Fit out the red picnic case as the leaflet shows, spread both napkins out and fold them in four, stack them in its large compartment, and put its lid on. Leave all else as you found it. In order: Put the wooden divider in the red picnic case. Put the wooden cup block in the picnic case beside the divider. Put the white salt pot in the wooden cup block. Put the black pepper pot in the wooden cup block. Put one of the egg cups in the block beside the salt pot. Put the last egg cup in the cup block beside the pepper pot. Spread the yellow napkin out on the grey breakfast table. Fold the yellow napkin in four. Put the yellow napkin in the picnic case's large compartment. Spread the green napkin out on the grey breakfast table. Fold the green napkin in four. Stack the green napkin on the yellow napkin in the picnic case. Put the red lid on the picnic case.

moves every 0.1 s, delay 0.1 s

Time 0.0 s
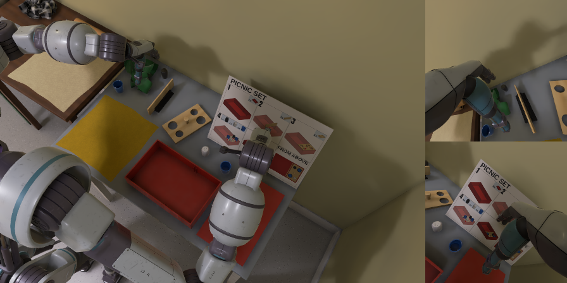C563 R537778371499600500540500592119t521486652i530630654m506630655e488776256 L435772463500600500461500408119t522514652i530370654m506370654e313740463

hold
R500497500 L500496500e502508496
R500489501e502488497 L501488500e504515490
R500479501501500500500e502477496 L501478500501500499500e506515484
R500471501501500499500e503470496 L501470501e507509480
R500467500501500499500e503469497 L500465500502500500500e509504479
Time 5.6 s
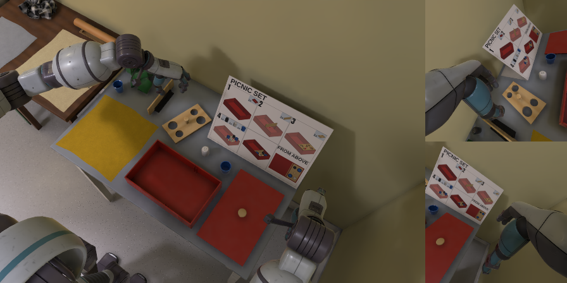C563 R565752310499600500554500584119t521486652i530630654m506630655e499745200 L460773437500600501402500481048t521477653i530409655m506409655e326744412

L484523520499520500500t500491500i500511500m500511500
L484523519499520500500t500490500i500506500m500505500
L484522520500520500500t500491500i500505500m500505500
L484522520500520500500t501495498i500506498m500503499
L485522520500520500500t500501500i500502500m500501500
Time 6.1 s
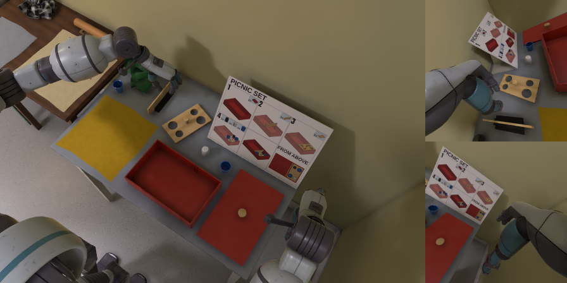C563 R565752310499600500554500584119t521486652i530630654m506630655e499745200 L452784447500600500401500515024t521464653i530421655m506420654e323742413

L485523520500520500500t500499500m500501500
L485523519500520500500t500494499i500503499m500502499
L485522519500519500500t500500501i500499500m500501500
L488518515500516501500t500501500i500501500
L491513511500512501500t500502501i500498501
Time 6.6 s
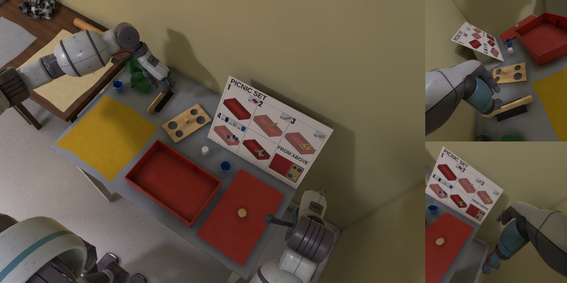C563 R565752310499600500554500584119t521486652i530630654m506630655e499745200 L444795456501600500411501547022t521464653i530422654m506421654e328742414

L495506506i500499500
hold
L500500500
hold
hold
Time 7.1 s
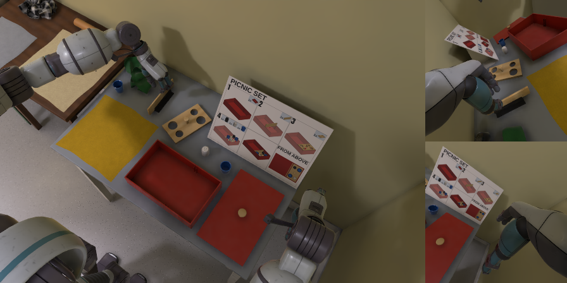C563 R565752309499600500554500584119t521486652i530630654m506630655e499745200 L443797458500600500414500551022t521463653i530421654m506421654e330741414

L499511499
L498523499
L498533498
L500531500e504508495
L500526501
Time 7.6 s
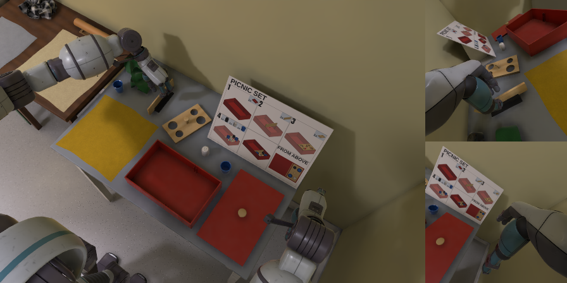C563 R565752310499600500554500584119t521486652i530630654m506630655e499745200 L443807457500600499414500551022t521463653i530421654m506421654e331744412

L499520501
L500511500
hold
hold
hold
hold
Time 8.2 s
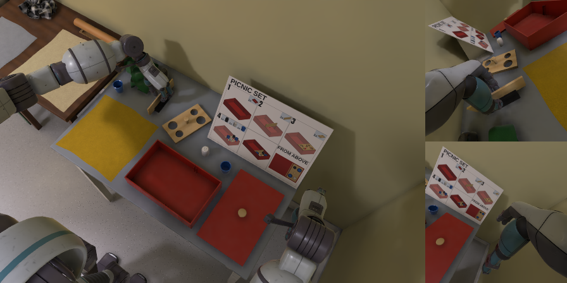C563 R565752309499600500554500584119t521486652i530630654m506630655e499745200 L443813457500600500414500551022t521463653i530421654m506421654e332746411

Lt500496500i500503500m500503500
Lt500495500i500504500m500505500
Lt500495500i500504500
Lt500495500i500504500m500505500
Lt500495500i500504500m500505500
Lt500495500i500504500m500505500
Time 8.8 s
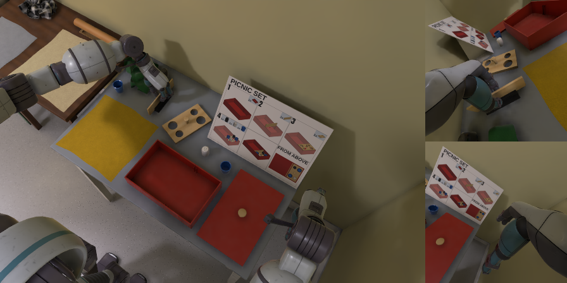C563 R565752309499600500554500584119t521486652i530630654m506630655e499745200 L443813457500600500414500551011t522457653i530426654m506427654e332746411

Lt500495500i500505500m500505500
Lt500495500i500505500m500502500
Lt499500500i500505500m500499500
Lt500496498i500501499m500502499
Lt500493497i500503498m500503498
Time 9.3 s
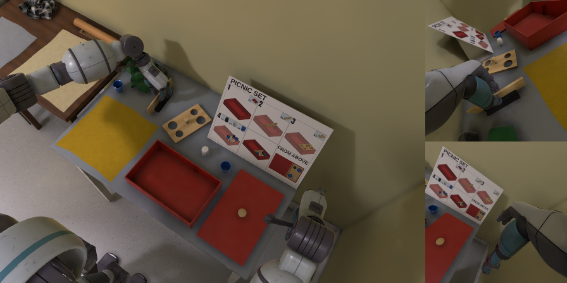C563 R565752309499600500554500584119t521486652i530630654m506630655e499745200 L443813457500600500414500551004t521455654i530431655m506430655e332746411

Lt501491497i500503498
L500493500m500503499
L500482500
L500466499
L500454498i500504499
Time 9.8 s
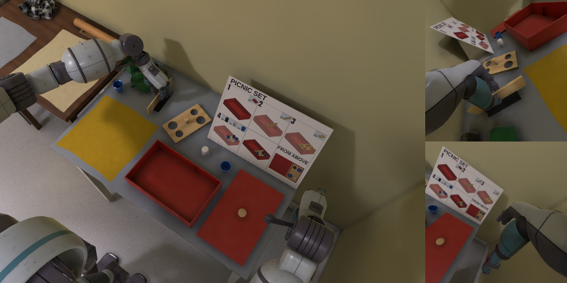C563 R565752310499600500554500584119t521486652i530630654m506630655e499745200 L443808457500600500414500551002t522453653i530430654m506431655e331744412

L502456487
L508472469500501500500e489497502
L512492451e489506496
L514499444
L514499443499501500500
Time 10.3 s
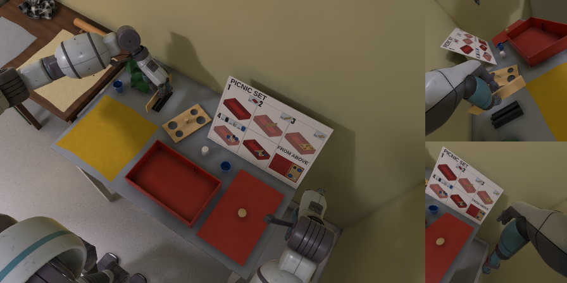C563 R565752309499600500554500584119t521486652i530630654m506630655e499745200 L446794444500600501414499552002t522453653i530430655m506431655e325744412

L513501443499502500500
L514501444
L514501444
L514501445499501499500
L513501445
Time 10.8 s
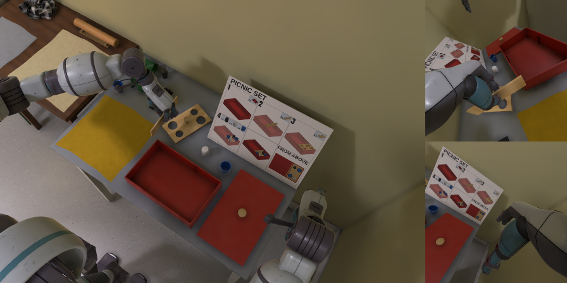C563 R565752310499600500554500584119t521486652i530630654m506630655e499745200 L453794416500600501415499553002t522453653i530430655m506431655e325750408

L513501444499502500500
L514500444
L514500444e512510492
L514501445500501500500
L514500445
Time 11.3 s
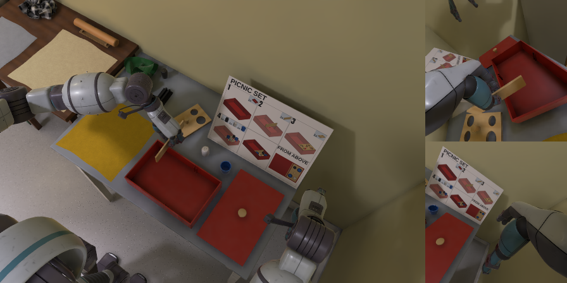C563 R565752309499600500554500584119t521486652i530630654m506630655e499745200 L461795388500600500416500555002t522453653i530430655m506431655e331756403

L514500445499501499500
L513501444499501499500
L513501445
L512500451500502500500
L510500462
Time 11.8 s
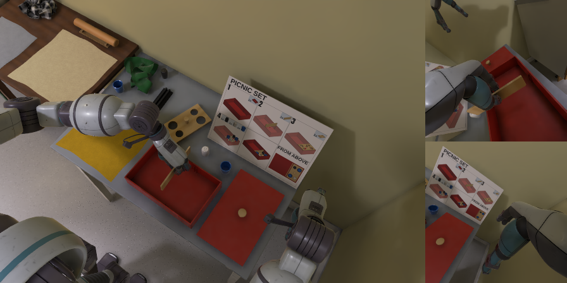C563 R565752310499600500554500584119t521486652i530630654m506630655e499745200 L468795361500600500417500556002t522453653i530430655m506431655e340762396

L506500476
L502500489
hold
hold
hold
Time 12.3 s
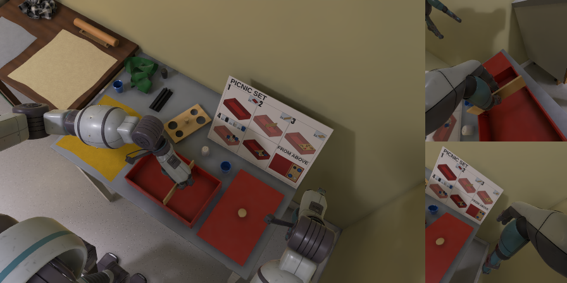C563 R565752310499600500554500584119t521486652i530630654m506630655e499745200 L470795352500600500418500557002t522453653i530430655m506431655e343764394

L502502499502500502500
L503505499504501505500
L505507498506502508500
L506509498508502511500
L507510498509502512500t501494499i499505498
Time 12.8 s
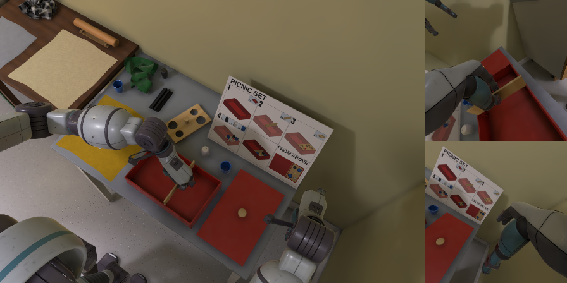C563 R565752309499600500554500584119t521486652i530630654m506630655e499745200 L471797352492600506419490558002t522453653i530430655m506431655e351761395

L507510498509502511500
L505508498507502509500
L503506498505502507500
L501506499
L501506500501500501500
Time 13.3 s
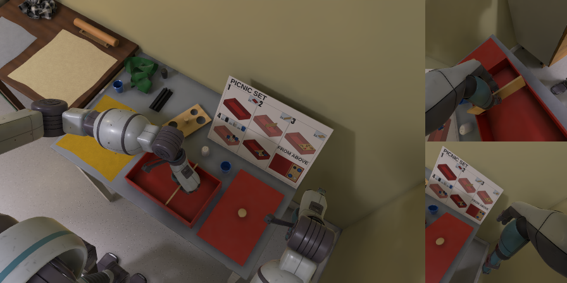C563 R565752309499600500554500584119t521486652i530630654m506630655e499745200 L473802352476596518424470558002t522453654i529430654m506431655e362758394

L500505501
L501503500
L501504499
L502504499499500499500
L500503500497500495500
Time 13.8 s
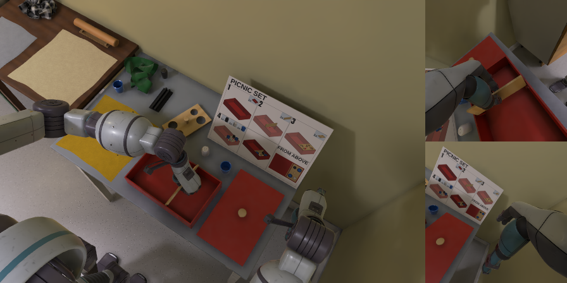C563 R565752309499600500554500584119t521486652i530630654m506630655e499745200 L473803351476595518424470558002t522453654i529431654m506431654e363758394

L497502502493500491500
L493502504490500487500
L491503506489500484500
L490505506490500484500
L492508506491500487500
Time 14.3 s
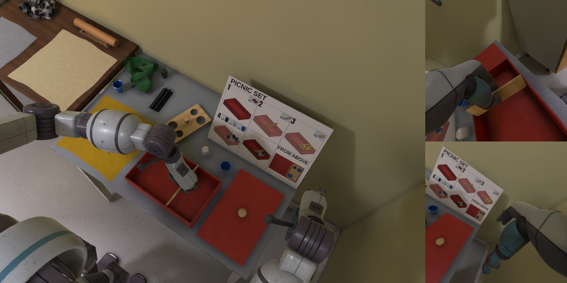C563 R565752310499600500554500584119t521486652i530630654m506630655e499745200 L472804352495600506421493561002t522453654i529431654m506431655e346764393

L495513504494500492500
L499517502
L500520500t500493498
L500519500
L500512500
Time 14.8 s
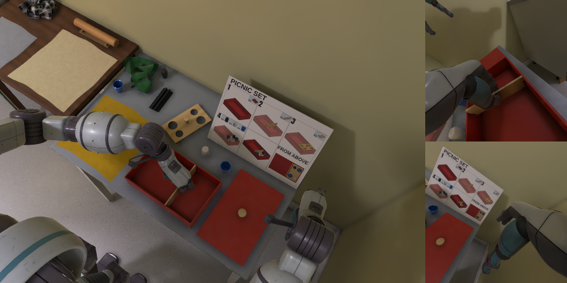C563 R565752309499600500554500584119t521486652i530630654m506630655e499745200 L471812353505600499421504561002t522453654i529431654m506431654e339768390

hold
hold
hold
R493504510500496500500t500501501i500499501m500498500 Lt500495498i500503499m500502499
R484508521500491500500t500505501i500495501m500495500 Lt500498500i500501500m500501500
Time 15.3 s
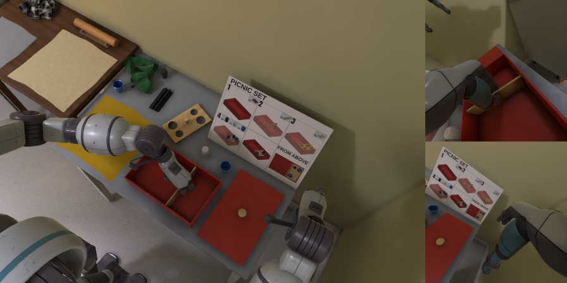C563 R565752310499600500554500584119t521486652i530630654m506630655e499745200 L471814353505600499421504561002t522453654i529431654m506431655e339769390

R475512534500486500500t500508501i500492501m500492500 Lt500501500i500499500m500499500
R469514541500483500500t500511501i500491500m500490500
R466516545500482500500t500512501i500495499m500489500 Lt500501500i500499500m500499500
R465517546501482500500i500497498m500489500e509505523 L500498500t500501500i500499500m500498500
R466517545501481500500i500496499m500489500e508508527 L500490500t500503500i500497500m500497500
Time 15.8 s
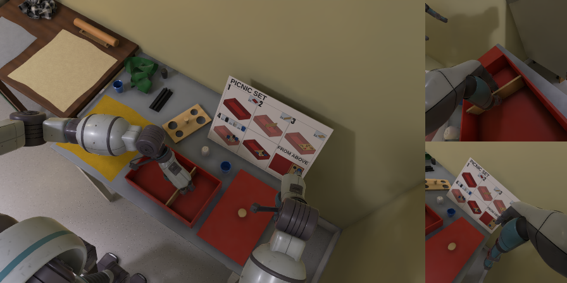C563 R551759328500600499530501595096t521500656i530616655m506617654e503745208 L471814353504600499421504561005t522455654i529429654m506430655e339769390

R465516546501481501500t500501498i500493499m500489500e508510531 L500479501t500507500i500493500m500493500
R466516546501481501500t500504499i500491500m500489500e508510534 L499465501t500507499i500492500m500493500
R465517546501481501500t500508500i500490500m500489500e506513537 L497455502i500495500
R466517546501481500500t500510500i500489500m500489500e503514540 L491450506499497500500
R465516546500482500500t500511500i500489500m500488500e502515543 L483452511499494500500
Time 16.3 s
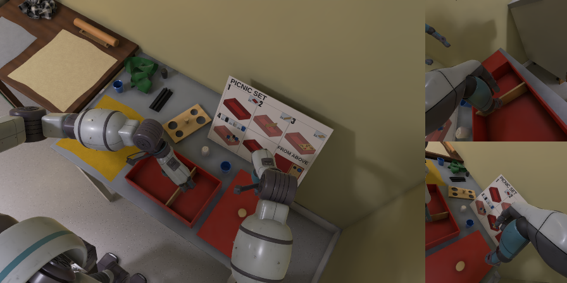C563 R533767350500600499498501600074t521508653i530605655m506600655e507750225 L470799354505600499420504561020t522462653i529421654m506422655e339764395

R465515546500482500500t500510500i500489500m500494500e500514545 L473456518499491500500i501501500
R464517545500481500500t500510500i500489500m500495500 L466465522499489500500
R465516546501481500500t500510500i500495500m500497500 L460473526499487499500
R465516546501481500500t500504500i500499500m500499500 L457481528499486499500
R466517545500482501500t501505499i500495499m500496499 L454486529499485500500
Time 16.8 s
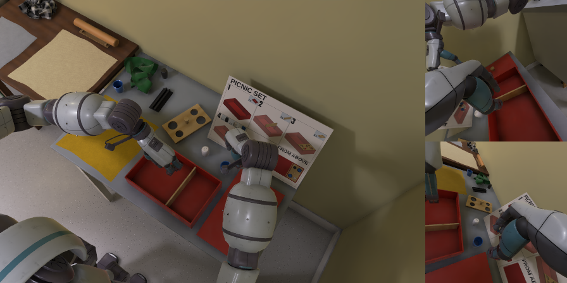C563 R516775373500600499466501594047t521523654i530590655m506589654e506757249 L455780363507600499411506545020t522463653i530422654m506422655e320759400

R466515545500482500500t500500499i500498500m500499500 L455487529499485500500
R466516545500482500500t500503500i500498500 L455488529499485500500
R466516546501481500500t500507500i500497500m500499500 L455487529499485500500
R466516546501481500500t501516498i500491498m500495499 L455486529499485499500
R465517545500482500500t500501500i500501500m500501500 L457488528499485499500
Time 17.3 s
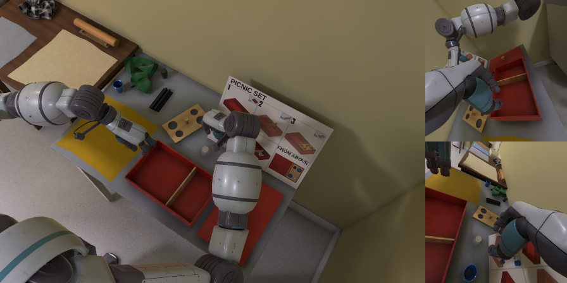C563 R498783396500600500438500578038t522529653i530586654m506588654e502759274 L432773378508600499402508520020t522463653i530422654m506422655e292752400

R465516545500482500500 L464490523499488500500
R466516545500482500500m500503501 L474493517499492500500
R467516546501482500500 L487496509500496500500
R468516544501482500500
R473513536500485500500
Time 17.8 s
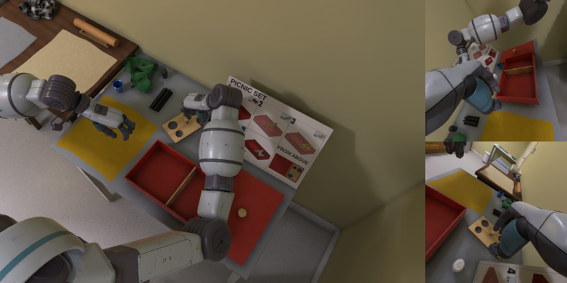C563 R481792418500600500416500555040t521528653i530588654m506588655e493757302 L418769387509600500401509504020t522463653i530422654m506422655e278746398

R480509526500489500500
R489505514
R496501505501498499500
L500500499
R500499499
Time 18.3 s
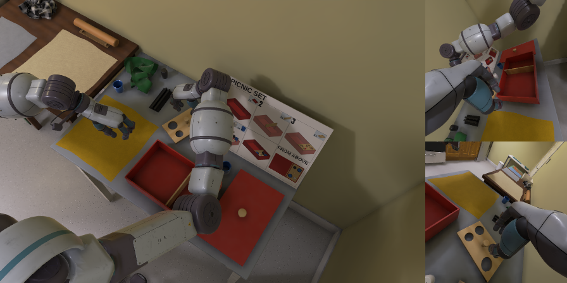C563 R473795427500600500410500543040t521528653i530588654m506588655e489755311 L418769387509600500401509505020t522463653i530422654m506422655e278746398

hold
R498508500
R496520501
R494532501
R495538501
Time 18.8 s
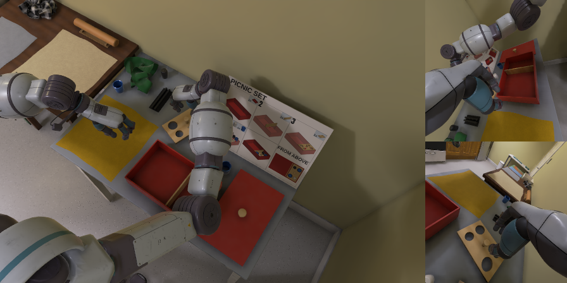C563 R472800427500600500410500543040t521528653i530588654m506588655e487757311 L418769387509600500400509505020t522463653i530422654m506422655e278746398

R498536500
R500529500
R500517500
hold
hold
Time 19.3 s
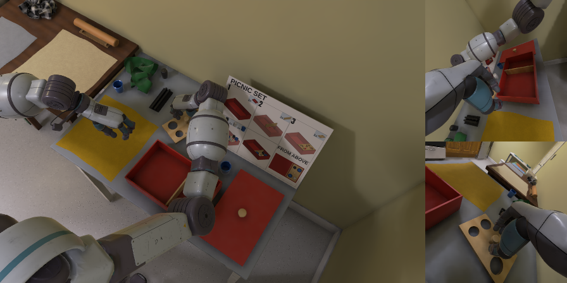C563 R471814428500600500410500543040t521528653i530588654m506588655e484760310 L418769387509600500401509505020t522463653i530422654m506422655e278746398

hold
hold
Rt500502500i500499500m500498500
Rt500505500i500495500m500494500
Rt500509500i500492500m500491500
Rt500511500i500490500m500489500
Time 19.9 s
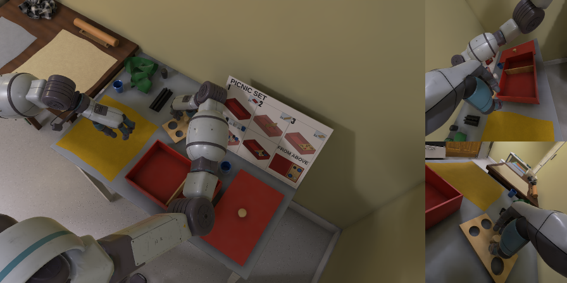C563 R471814427500600500410500543034t522531653i530586654m506585655e484760310 L418769387509600500401509505020t522463653i530422654m506422655e278746398

Rt500498500i500489500m500494500
Rt500495500i500495500m500494500
Ri500495500
Rt500506499i500500499m500499499
Rt501513498i500497498m500499498
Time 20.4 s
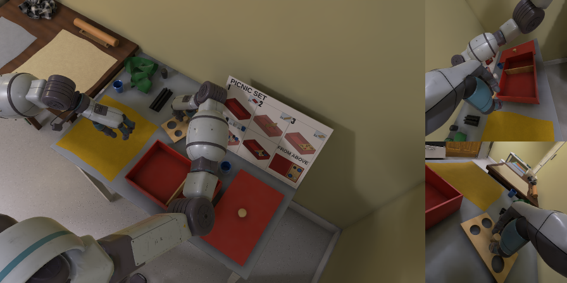C563 R471814427500600500410500543023t521531653i530575655m506574655e484760310 L418769387509600500401509505020t522463653i530422654m506422655e278746398

Rt501518496i500494497m500497498
Rt501511497i500495498m500498499
R500500500t501508498i500493498
R500498500i500492498m500499500
R500487500
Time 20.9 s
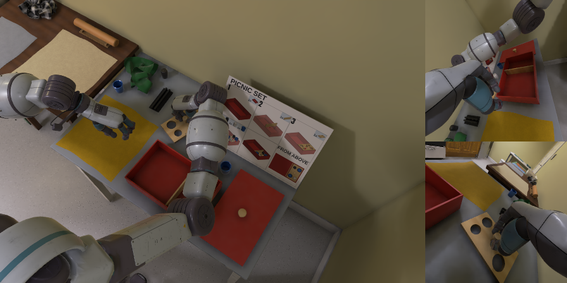C563 R471814427500600500410500543014t521540652i530575654m506573653e484760310 L418769387509600500401509505020t522463653i530422654m506422655e278746398

R500472500t501509498m500498500
R500456501i499492498
R500448497t502511497i499491497m500498499
R502454483500499501500
R505469466499497501500i500490497m500497499
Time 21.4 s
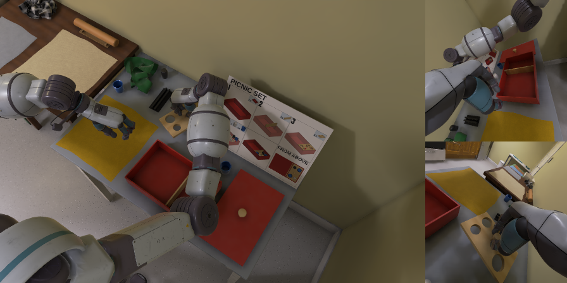C563 R471796427501600500410500543013t521540652i530574654m506572653e489756309 L418769387509600500401509505020t522463653i530422654m506422655e278746398

R507487451499495501500
R509494444500493500500
R509500440499493500500
R509502439499493501500
R509501440499493501500
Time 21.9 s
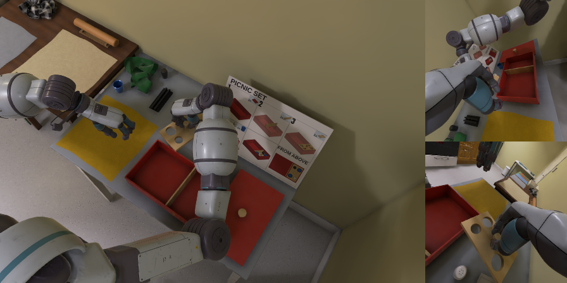C563 R475790402501600501406501534012t521540652i530574654m506571653e498760286 L418769386509600500401509505020t522463653i530422654m506422655e278746398

R509501440499493501500
R508501440499493500500
R509501439499493501500
R509501440499493501500
R509501440498493501500
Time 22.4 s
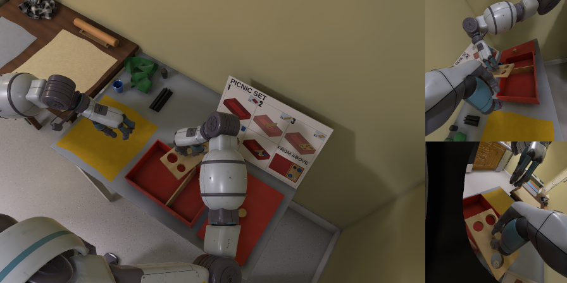C563 R480790372500600501403500523009t521542652i530572654m506570653e504759260 L418769387509600500401509505020t522463653i530422654m506422655e278746398

R508501440498493500500e507491448
R508502443499493500500
R506508457499495501500
R504512473499497501500
R502511488
